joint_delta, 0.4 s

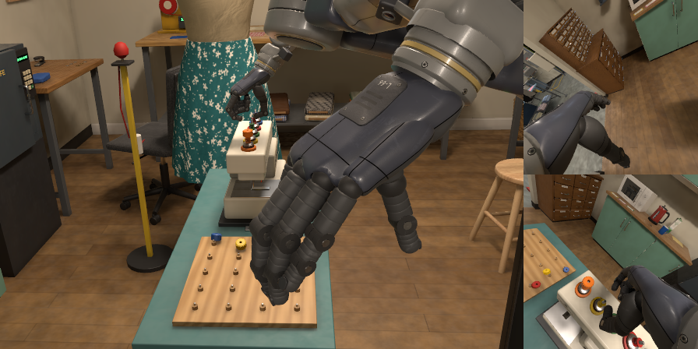R joints 89 78 -88 72 105 -61 -36, 460 -511 257, -2 13 -99, 97 23 0, 18, tips 17 24 106, 17 70 108, 7 44 70, -10 41 62, -22 40 56. L joints -3 106 73 106 -73 -100 -83, 379 469 451, 0 0 -100, -96 -29 0, 96, tips 15 12 123, 21 -106 124, 4 -106 125, -13 -107 122, -28 -104 102. Torso joints 668. Base. Camera 437 805 661, 0 -92 -39, -100 2 -4

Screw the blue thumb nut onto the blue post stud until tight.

R480532493555491520585501t500500500i500500500m500500504r500500504l500500502 L499501499499499499501500 T499
